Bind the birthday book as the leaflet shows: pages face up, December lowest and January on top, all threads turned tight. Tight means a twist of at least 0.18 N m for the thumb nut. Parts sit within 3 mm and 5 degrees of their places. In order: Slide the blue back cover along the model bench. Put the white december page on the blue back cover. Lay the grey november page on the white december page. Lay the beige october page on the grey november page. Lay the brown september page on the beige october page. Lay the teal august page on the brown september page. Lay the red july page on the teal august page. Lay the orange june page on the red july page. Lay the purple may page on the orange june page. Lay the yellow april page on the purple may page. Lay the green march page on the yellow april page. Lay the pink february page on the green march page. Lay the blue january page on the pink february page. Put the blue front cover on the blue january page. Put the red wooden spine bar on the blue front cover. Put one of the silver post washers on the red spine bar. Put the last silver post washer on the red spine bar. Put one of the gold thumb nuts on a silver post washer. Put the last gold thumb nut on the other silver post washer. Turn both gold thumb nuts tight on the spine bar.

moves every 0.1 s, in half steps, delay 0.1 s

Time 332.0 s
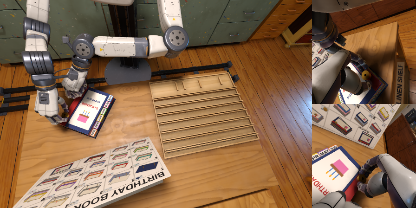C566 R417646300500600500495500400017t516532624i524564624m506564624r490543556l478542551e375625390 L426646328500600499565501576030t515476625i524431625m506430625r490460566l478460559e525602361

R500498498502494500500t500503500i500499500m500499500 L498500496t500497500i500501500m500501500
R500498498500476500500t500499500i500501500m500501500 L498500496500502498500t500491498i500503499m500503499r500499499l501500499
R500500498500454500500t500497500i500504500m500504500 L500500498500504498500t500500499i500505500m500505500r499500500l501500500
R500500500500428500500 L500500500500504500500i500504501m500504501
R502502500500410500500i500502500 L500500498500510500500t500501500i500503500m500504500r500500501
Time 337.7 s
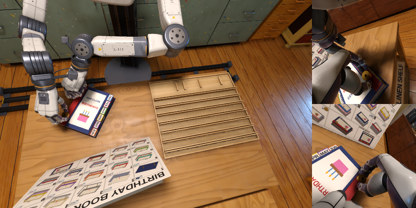C566 R417646300500600500496500400017t514531625i524563626m506564625r490542556l478542551e372623389 L426646328500600499565500576026t515474624i524433626m507433625r490460566l479461559e525599359

R502500500500454500500t500496500i500504500m501504500 L500500498500504500500t500497499i499502499m500502499
R500502500500428500500t501494500i500507500m500507500r500499502l500499501 Lt501489497i499507498m500506498r500500498l500500499
R500502500500410498500t501495499i500505500m500504500r500497503l500499504 L500500498500510500500t501483495i499509498m499508497r500500497l501500497
R500500500500402498500t501498499r500498506l500499503 L500500500502542500500t501481495i499509498m499508497
R500498500500404498500m500499500r500499504l501499505 L500502500502578498500r500500497l501499497e521450488
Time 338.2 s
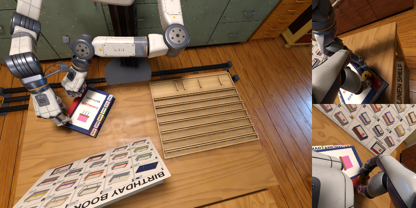C566 R417646300499600500541501409031t514524625i524569626m507570625r490541558l478541552e366620389 L426646328500600499568500574019t515472624i524438625m506438625r490460564l479461558e525599359

R502500500500414498500t501501500r500500503l500500503 L500502500500592500500r500500497l501500497e512422479
R502500500500424498500r500500502l500500503 L500500500500586500500l500500498e496422478
R500500500500428500500r500500502 L502500500502580500500r500500497l500500498
R500500500500428500500r500500502 L500500500502580500500
R502500500500426500500r500500502l501500501 L500500500502586502500i498509497r500499497l500499498
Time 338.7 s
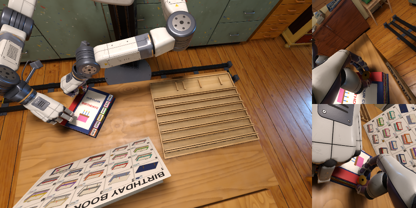C566 R417646300500600500592500461030t515524624i524570626m507569625r490540563l478540558e367611382 L426646328502600499599498513018t515471624i524438625m506438625r490460560l479461554e526586356

R502500500500428500500r500500502 L500502502502592502500e435520496
R500500500500434500500 L502502502502602500500
R500500500500448500500l500499501 L502502502500612500500r500499499l500499499
R500500500500470500500 L502502502500614500500t500485496i499509497m500506498
L500500502500598500500t500483495i499510497m500507497r500499499l500499499
